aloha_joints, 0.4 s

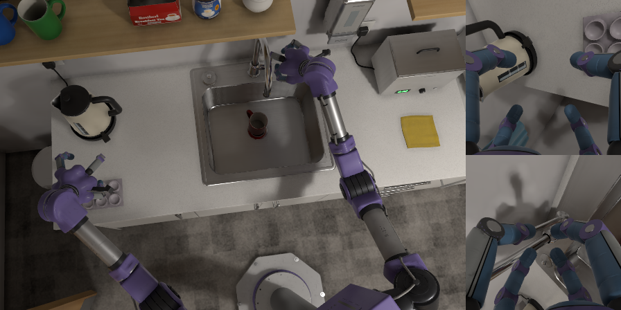R joints 53 18 64 43 -91 -112, 881 -452 1090, 67 -5 -75, -47 75 -47, 37, tips 0 -29 179, 28 0 179, 0 28 179, -28 0 179. L joints 70 14 42 55 -101 31, 899 360 1114, 50 -22 -84, -86 -20 -46, 107, tips 0 63 178, 64 0 179, 0 -64 178, -64 0 179. Camera 420 97 2381, 19 -14 -97, -56 -83 1
[1.215, 0.236, 0.726, 0.954, -1.764, 0.547, 0.55, 0.000, 0.063, 0.178, 0.064, 0.000, 0.179, 0.000, -0.064, 0.178, -0.064, 0.000, 0.179, 0.925, 0.319, 1.122, 0.744, -1.590, -1.954, 0.19, 0.000, -0.029, 0.179, 0.028, 0.000, 0.179, 0.000, 0.028, 0.179, -0.028, 0.000, 0.179]

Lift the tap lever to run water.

[1.217, 0.236, 0.723, 0.954, -1.762, 0.545, 0.55, 0.000, 0.063, 0.178, 0.063, 0.001, 0.179, -0.001, -0.064, 0.179, -0.064, 0.001, 0.179, 0.939, 0.310, 1.072, 0.715, -1.542, -1.982, 0.19, 0.000, -0.029, 0.179, 0.028, 0.000, 0.179, 0.000, 0.029, 0.179, -0.029, 0.000, 0.179]
